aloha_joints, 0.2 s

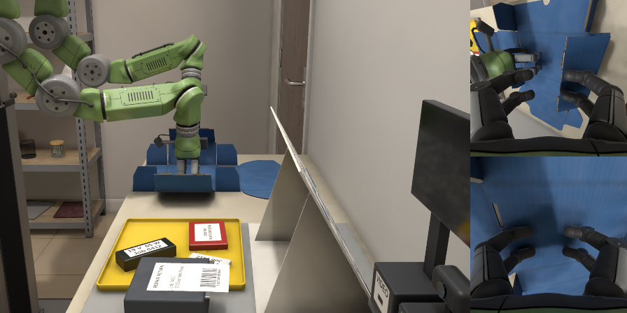R joints -14 -3 31 66 47 -111 -39, 476 -47 6, 0 19 -98, -1 98 19, 43, tips 19 -30 130, 18 29 130, -18 29 130, -18 -30 130. L joints 1 -13 48 73 82 -136 -30, 472 85 131, 0 -49 -87, -1 87 -49, 43, tips 19 30 131, 18 -30 131, -18 -30 131, -18 30 131. Torso joints 779. Base. Camera 574 -1304 456, 2 96 -29, 100 -2 1
[0.024, -0.221, 0.843, 1.278, 1.427, -2.373, -0.524, 0.34, 0.019, 0.030, 0.131, 0.018, -0.030, 0.131, -0.018, -0.030, 0.131, -0.018, 0.030, 0.131, -0.253, -0.059, 0.549, 1.155, 0.817, -1.940, -0.687, 0.34, 0.019, -0.030, 0.130, 0.018, 0.029, 0.130, -0.018, 0.029, 0.130, -0.018, -0.030, 0.130, 0.779, 0.000, 0.000, 0.000]

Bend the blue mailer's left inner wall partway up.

[0.018, -0.244, 0.965, 1.246, 1.479, -2.502, -0.407, 0.35, 0.019, 0.030, 0.131, 0.018, -0.030, 0.131, -0.018, -0.030, 0.131, -0.018, 0.030, 0.131, -0.242, -0.058, 0.533, 1.148, 0.824, -1.918, -0.713, 0.39, 0.018, -0.035, 0.133, 0.018, 0.030, 0.130, -0.018, 0.030, 0.130, -0.018, -0.032, 0.132, 0.778, 0.000, 0.000, 0.000]
